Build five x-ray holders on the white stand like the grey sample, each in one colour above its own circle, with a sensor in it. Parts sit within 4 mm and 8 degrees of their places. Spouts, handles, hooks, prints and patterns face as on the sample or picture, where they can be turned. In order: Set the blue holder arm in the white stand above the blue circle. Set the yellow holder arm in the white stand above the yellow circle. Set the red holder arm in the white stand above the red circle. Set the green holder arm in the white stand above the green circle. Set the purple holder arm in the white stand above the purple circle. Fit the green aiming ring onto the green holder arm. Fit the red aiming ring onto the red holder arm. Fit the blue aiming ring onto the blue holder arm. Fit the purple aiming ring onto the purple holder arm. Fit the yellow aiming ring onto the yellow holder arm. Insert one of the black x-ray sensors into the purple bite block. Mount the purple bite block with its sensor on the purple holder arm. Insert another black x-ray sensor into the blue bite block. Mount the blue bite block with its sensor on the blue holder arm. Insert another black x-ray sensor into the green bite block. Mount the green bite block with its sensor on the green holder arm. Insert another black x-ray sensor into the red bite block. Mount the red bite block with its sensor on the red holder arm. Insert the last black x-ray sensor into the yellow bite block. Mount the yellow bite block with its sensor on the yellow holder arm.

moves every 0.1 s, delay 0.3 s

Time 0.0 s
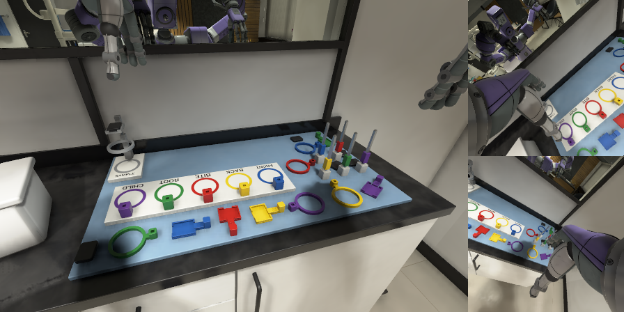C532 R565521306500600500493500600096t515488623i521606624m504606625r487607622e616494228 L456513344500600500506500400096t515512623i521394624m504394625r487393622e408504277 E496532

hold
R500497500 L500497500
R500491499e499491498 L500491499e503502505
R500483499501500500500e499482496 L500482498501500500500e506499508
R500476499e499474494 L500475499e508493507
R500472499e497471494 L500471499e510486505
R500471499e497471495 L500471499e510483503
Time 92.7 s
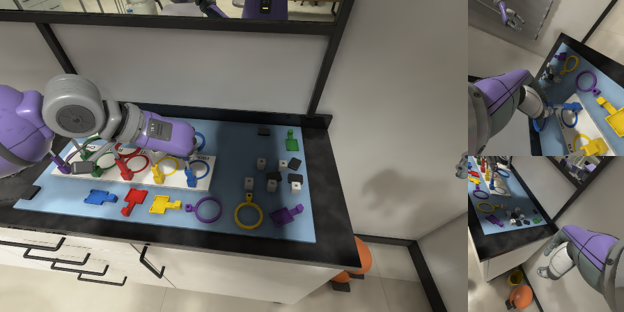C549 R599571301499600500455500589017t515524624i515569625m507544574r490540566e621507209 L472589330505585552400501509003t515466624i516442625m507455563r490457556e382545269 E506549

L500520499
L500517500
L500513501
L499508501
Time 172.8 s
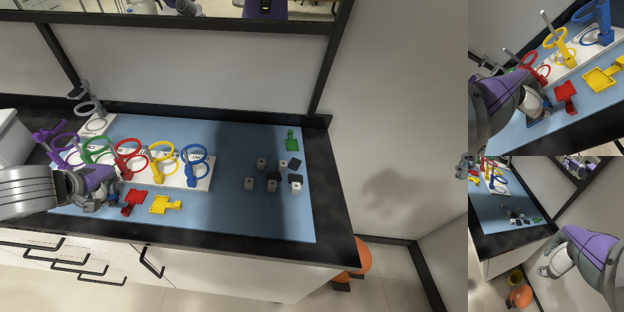C549 R599572301500600500455500589017t515525625i515569626m506544574r490540566e622516208 L424615320494600500495499400004t515467625i515439626m507457575r490460566e374533251 E506549

Lt502483494i503516494m500500497
L500499500i502514495m500500497r500500497
L500492500m500500497r500500497
L500482500m500500497r500500497
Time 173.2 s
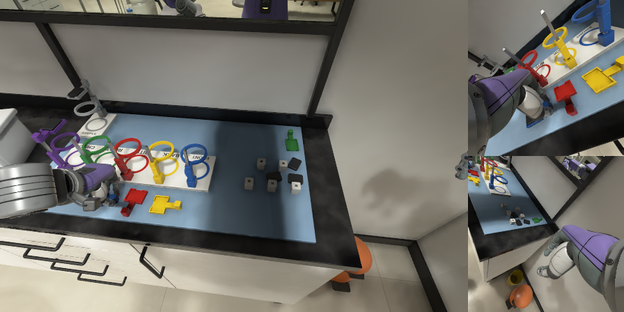C549 R599572301500600500455500589017t515525625i515569626m506544574r490540566e622516208 L424615320494600500495499400002t515466624i516441625m507456573r490460564e374533251 E506549

L501465501500502500500i503515494m500500497r500500497
L504451501500505500500
L511440502500510500500m500500497r500499497
L519437503500517501500
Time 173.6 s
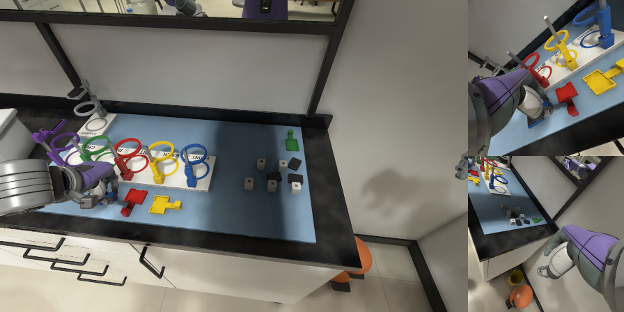C549 R599572301500600500455500589017t515525625i515569626m506544574r490540566e622516208 L424610320494600500495499400002t515465623i516441625m507456569r490460561e374531248 E506549

L527444506500526501500t502485495m500500497r500499498
L532455507500532501500
L534468508500534501500m500499498r500499499
L535477507501534500500
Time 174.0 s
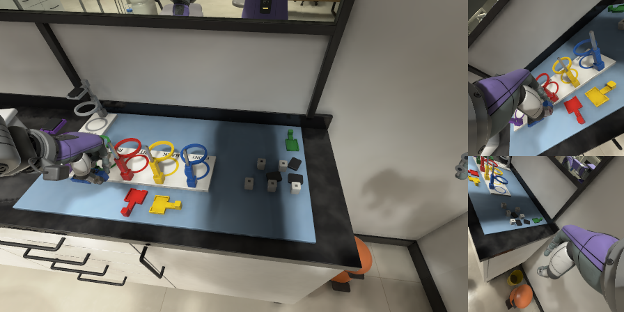C549 R599572301500600500455500589017t515525625i515569626m506544574r490540566e622516208 L430586321494600501477500403002t515465623i517441625m507456566r490459557e373527245 E506549

L535484507501534500500e507501531
L535488507501535501500e510499534
L534491508501535501500e513499537
L535494507501535500500e515501537
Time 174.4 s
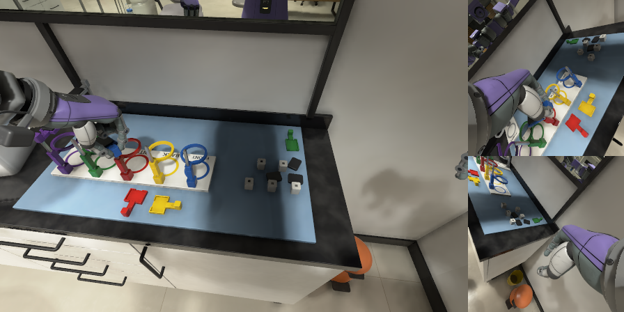C549 R599572301500600500455500589017t515525625i515569626m506544574r490540566e622516208 L444573324494600505435500424002t516465624i517441625m507455564r490458556e375528256 E506549

L535498508501535500500e518502540
L534501508502534500500
L532510507501532500500
L528514506502527500500
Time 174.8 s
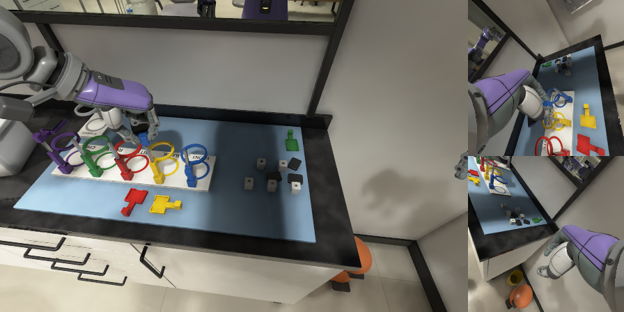C549 R599572301500600500455500589017t515525625i515569626m506544574r490540566e622517208 L459570327497600509406500465002t516465624i517441625m507455564r490458556e382528272 E506549

L517519503501517500500
L508518501501508500500
L501511500
hold
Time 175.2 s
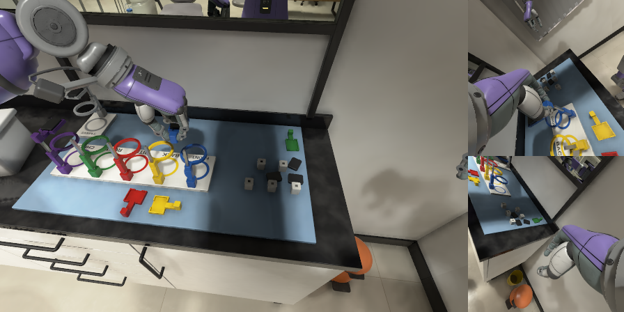C549 R599571301500600500455500589017t515525625i515569626m506544574r490540566e622516207 L471573330501599511400500506002t516465624i517441625m507455564r490458556e390531284 E506549

L499500500500500500500
hold
hold
L500500500
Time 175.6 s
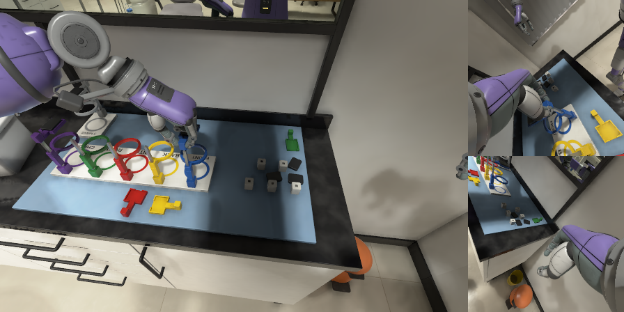C549 R599571301500600500455500589017t515525625i515569626m506544574r490540566e622516207 L472577330501599512400500510002t516465624i517441625m507455564r490458556e390532284 E506549

L500501501
L500502502
L500503502
L500503501
L500504500
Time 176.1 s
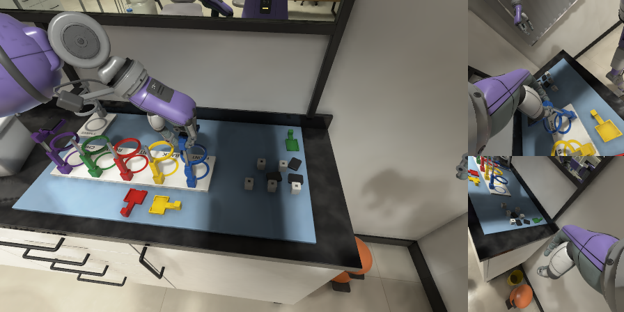C549 R599571301500600500455500589017t515525625i515569626m506544574r490540566e622516207 L472578330501599511400500510002t516465624i517441625m507455564r490458556e390532284 E506549

L500504500t503485495m500500499r500499499
L500504500
L500504500
L500505500
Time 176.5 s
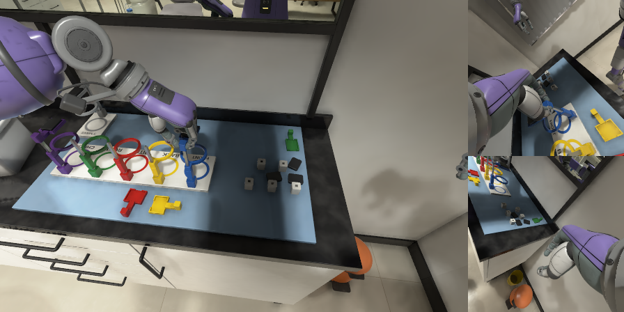C549 R599571301500600500455500589017t515525625i515569626m506544574r490540566e622516207 L472579330501599511400500510002t516465624i517441625m507455563r490458556e390533284 E506549

L500504500
L500504500
hold
hold
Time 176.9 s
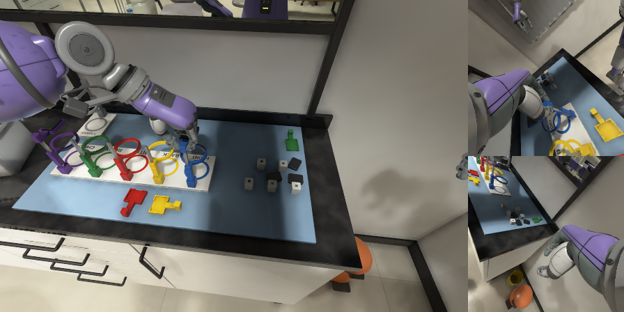C549 R599571301500600500455500589017t515525625i515569626m506544574r490540566e622516208 L472581331501599512400500510002t516465624i517441625m507455563r490457555e390534285 E506549

hold
Lt503477491i503521491r500500501
L499504500500501500500t504473489i504525489
L499510500500503500500i504525488
L499515500500504500500
L499518500
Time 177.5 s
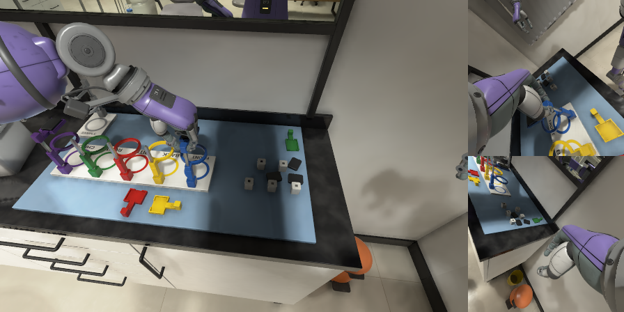C549 R599572301500600500455500589017t515525625i515569626m506544574r490540566e622516208 L472581331501599512400500510002t517465624i517441625m507455563r490457556e390534285 E506549

L499517500499502500500
hold
Lt502474488i505526488r500500499
hold
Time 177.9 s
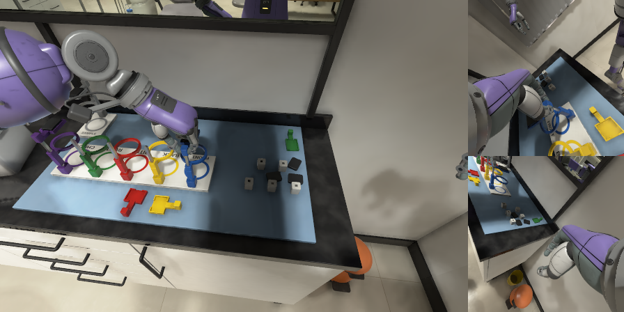C549 R599572301500600500455500589017t515525625i515569626m506544574r490540566e622516208 L472584331502599512401501514001t517464624i516441624m507455563r490457556e391535285 E506549

hold
L499507500t502480492i504520492
L499503500t500493498i501507498
L499502500t500501500i499500500
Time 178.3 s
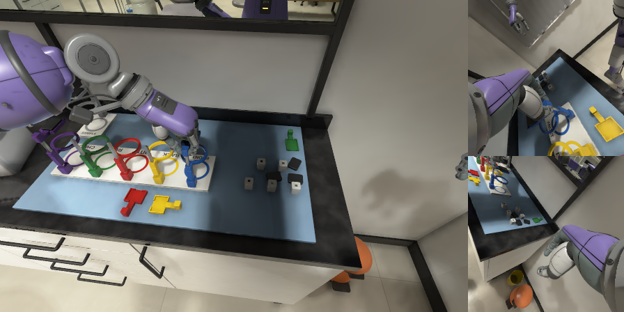C549 R599572301500600500455500589017t515525625i515569626m506544574r490540566e622516208 L472584331503599512401501514001t516464623i516441624m507455563r490457555e391536285 E506549

L499501500i498499500
L499501500500500501500t500502500i499499500
L499500500t500502500i500498500
L500494499t500506500i500496499m500500502r500501502
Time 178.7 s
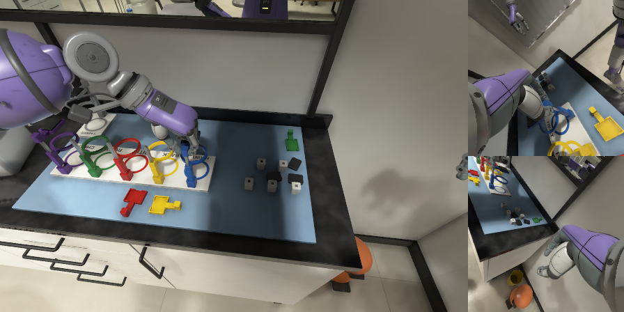C549 R599571301500600500455500589017t515525625i515569626m506544574r490540566e622516207 L472584330502599511401501515004t516466623i516439625m507455563r490457555e391535285 E506549

L500488498t499506501i499494500r500501505e499492499
L500484498i499496501m500501507r500501506
L498483498500499500500t499504501i499496501m500502508r500501505
L493486498499496500500i500498500m499501507r500501505
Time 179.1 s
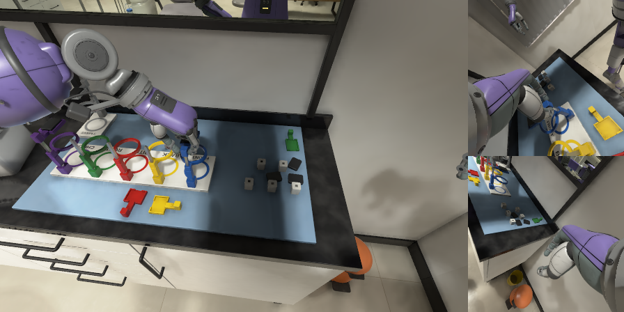C549 R599571301500600500455500589017t515525625i515569626m506544574r490540566e622516207 L472582330502599511401500514009t516470623i516436624m507455564r490457556e391535285 E506549

L487489497499493500500m499500505r500501504
L483493497499492500500t500501500m500500502r500501503
L482495497499491500500m500499502
L478496496498488500500
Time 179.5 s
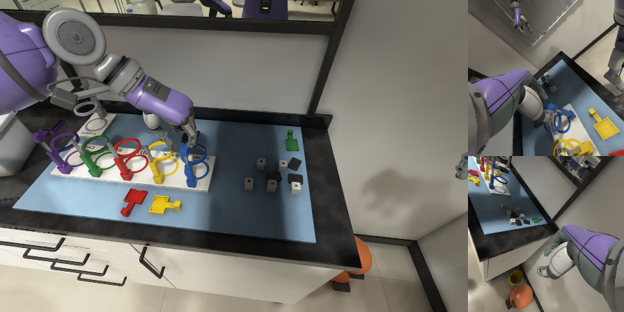C549 R599572301500600500455500589017t515525625i515569626m506544574r490540566e622516208 L469576329501599511400500509016t515475625i515431625m506457572r490459564e388532282 E506549

L472496496498485500500
L458496494498478500500
L445495492497471499500
L437496491496467499500
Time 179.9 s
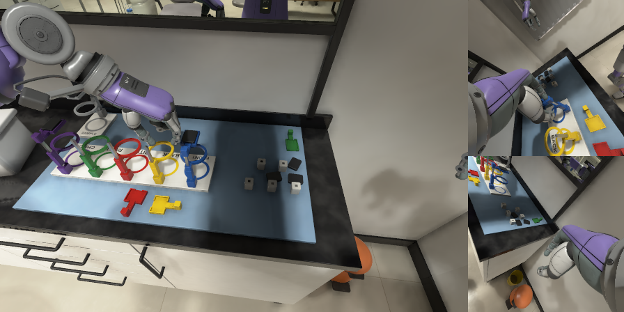C549 R599572301500600500455500589017t515525625i515569626m506544574r490540566e622516208 L460574328500600509400500493017t515475624i515430625m506456574r490460566e383530274 E506549

L434497491496466499500
L436497492496467498500
L441497492497469498500
L455498494498476499500e497499465
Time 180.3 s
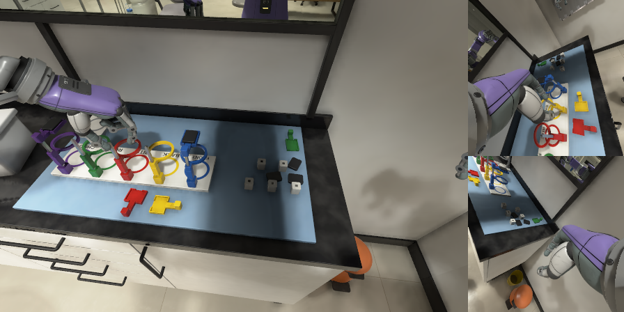C549 R599572301500600500455500589017t515525625i515569626m506544574r490540566e622516208 L439572325498600504410500456017t515475624i515430625m506456574r490460566e376528257 E506549

L471499496499485499500e499502478
L486500498499493500500e500500491
hold
hold
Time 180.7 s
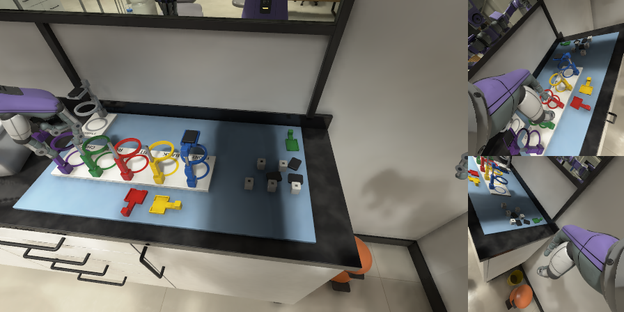C549 R599572301500600500455500589017t515525625i515569626m506544574r490540566e622516208 L416571321501600501435501424017t515475624i515430625m506456574r490460566e373527236 E506549

hold
B500500501
B500500508
B500501523
B501502540
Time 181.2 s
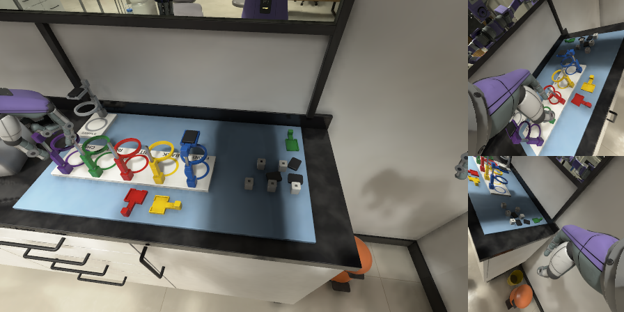C549 R599572301500600500455500589017t515525625i515569626m506544574r490540566e622516208 L415571321500600500437500423017t515475624i515430625m506456574r490460566e373526235 E506549

B501503554
B501503564
B501503570
L500500500 B501503573
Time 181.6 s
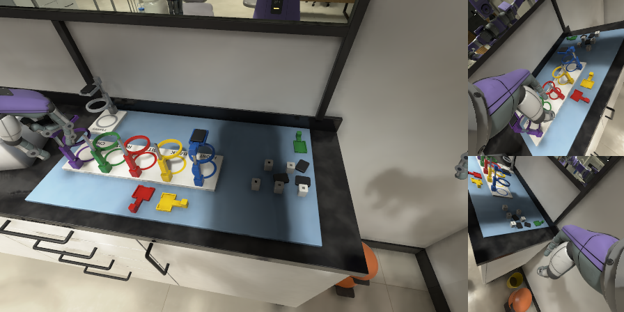C549 R599572301500600500455500589017t515525625i515569626m506544574r490540566e622517211 L415571321500600500437500423017t515475624i515430625m506456574r490460566e372526232 E506549

B501504572
B501503564
B501503554
B501502539
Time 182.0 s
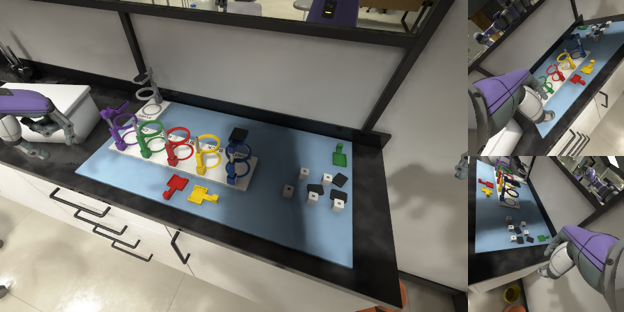C549 R599572301500600500455500589017t515525625i515569626m506544574r490540566e622517211 L415571321500600500437500423017t515475624i515430625m506456574r490460566e372526232 E506549

B500501522
hold
hold
hold
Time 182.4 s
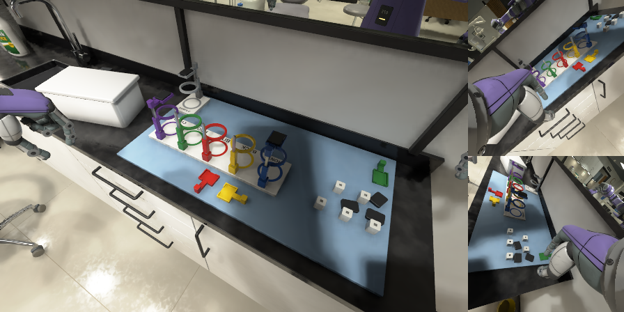C549 R599572301500600500455500589017t515525625i515569626m506544574r490540566e622517208 L415571321500600500437500423017t515475624i515430625m506456574r490460566e373526234 E506549

hold
hold
hold
hold
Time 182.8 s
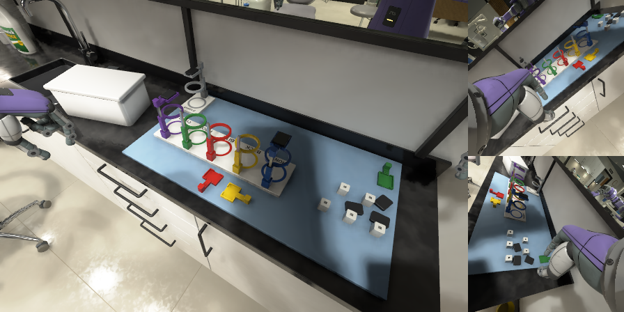C549 R599572301500600500455500589017t515525625i515569626m506544574r490540566e622516208 L415571321500600500437500423017t515475624i515430625m506456574r490460566e373526235 E506549

E494500
E472500
E445500
E425500
E428500
E451500
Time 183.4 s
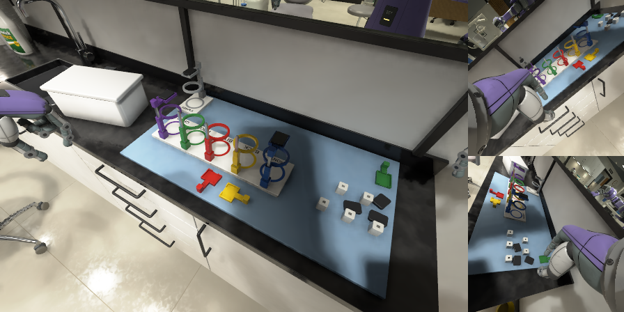C549 R596572306500600500450500587017t515525625i515569626m506544574r490540566e623516214 L411571317500600500441500420017t515475624i515430625m506456574r490460566e373526229 E503549

hold
hold
hold
hold
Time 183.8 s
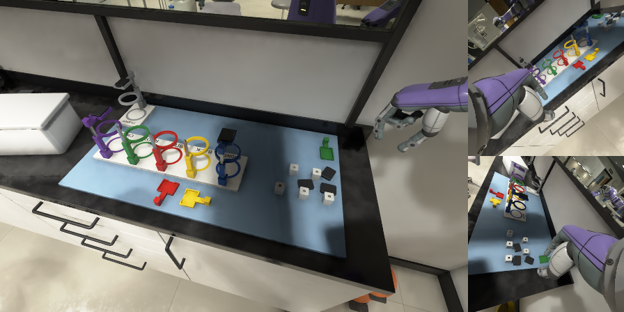C549 R574572328500600500430500571017t515525625i515569626m506544574r490540566e624516246 L392571292500600500463500407017t515475624i515430625m506456574r490460566e377526197 E488549

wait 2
R497506503500499500500t500499500i500501500
R494514507500498500500t500493500i500507500
R488527513500497500500
R484538519500496500500i500506500
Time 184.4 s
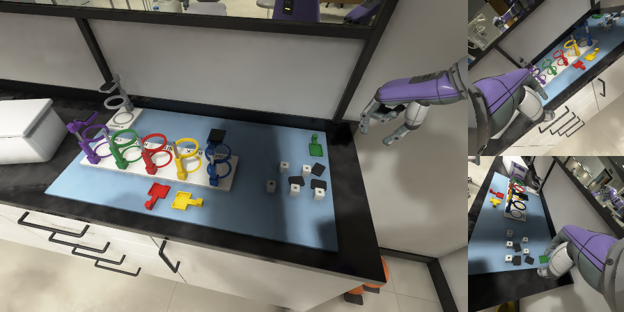C549 R570572330500600500428500569017t515525625i515569626m506544574r490540566e623516250 L390571288500600500466500406017t515475624i515430625m506456574r490460566e379526193 E486549

R480546522500495500500
R480551522500494500500
R484551517501495500500
R488548512501497500500
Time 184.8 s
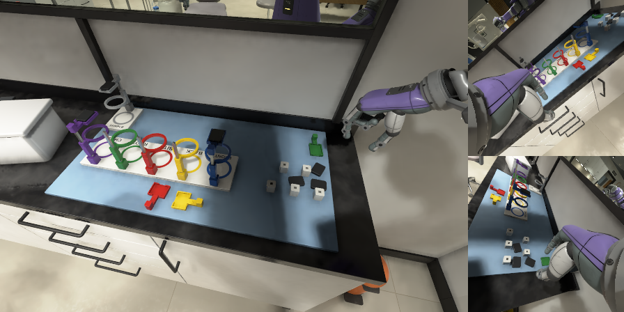C549 R565584337500600500424500565027t515518625i515576626m506544574r490540566e622525262 L390571288500600500466500406017t515475624i515430625m506456574r490460566e379526193 E486549

R494536507
R497523503
R499512500
hold
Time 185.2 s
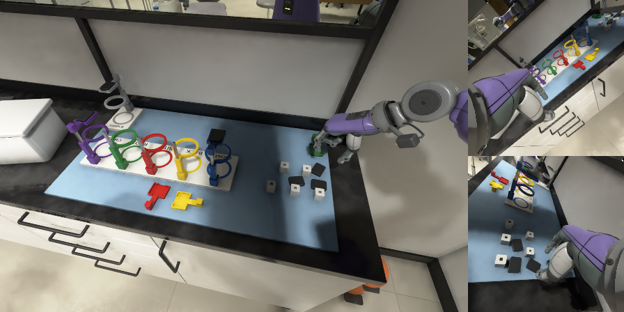C549 R559604343499600500421500561027t515518625i515576626m506544574r490540566e618536272 L390571288500600500466500406017t515475624i515430625m506456574r490460566e379526193 E486549

hold
hold
R500508501t500502500i500497500
R500516502500499500500t500506500i500496500
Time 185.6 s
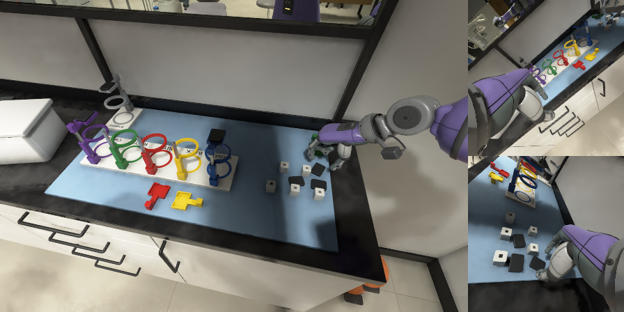C549 R558609343500600500421500561027t515518625i515576626m506544574r490540566e618537272 L390571288500600500466500406017t515475624i515430625m506456574r490460566e379526193 E486549

R500518501t500508500i500494500
R500515501i500494500
R500509500t500506500i500494500
Rt500506500i500494500
